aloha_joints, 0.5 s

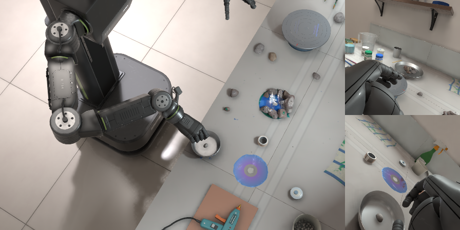R joints 84 57 -93 113 -144 62 -106, 583 -223 73, 23 -1 -97, 97 -5 23, 13, tips 14 22 90, 14 57 91, 5 37 62, -8 34 55, -18 32 50. L joints 119 64 -116 140 29 -77 159, 515 198 222, 70 -46 -55, -60 -79 -10, 81, tips 13 10 103, 18 -89 104, 3 -89 105, -11 -90 102, -24 -88 86. Torso joints 598. Camera 891 -742 1494, -27 35 -90, 86 51 -6
[2.078, 1.118, -2.030, 2.450, 0.502, -1.338, 2.768, 1.00, 0.013, 0.010, 0.103, 0.018, -0.089, 0.104, 0.003, -0.089, 0.105, -0.011, -0.090, 0.102, -0.024, -0.088, 0.086, 1.470, 0.998, -1.622, 1.968, -2.513, 1.089, -1.848, 0.16, 0.014, 0.022, 0.090, 0.014, 0.057, 0.091, 0.005, 0.037, 0.062, -0.008, 0.034, 0.055, -0.018, 0.032, 0.050, 0.598]

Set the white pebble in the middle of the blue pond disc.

[2.076, 1.119, -2.035, 2.451, 0.495, -1.337, 2.773, 1.00, 0.013, 0.010, 0.103, 0.018, -0.089, 0.104, 0.003, -0.089, 0.105, -0.011, -0.090, 0.102, -0.024, -0.088, 0.086, 1.554, 1.006, -1.587, 1.984, -2.402, 1.143, -1.912, 0.16, 0.014, 0.022, 0.090, 0.014, 0.057, 0.091, 0.005, 0.037, 0.062, -0.008, 0.034, 0.055, -0.018, 0.032, 0.050, 0.556]
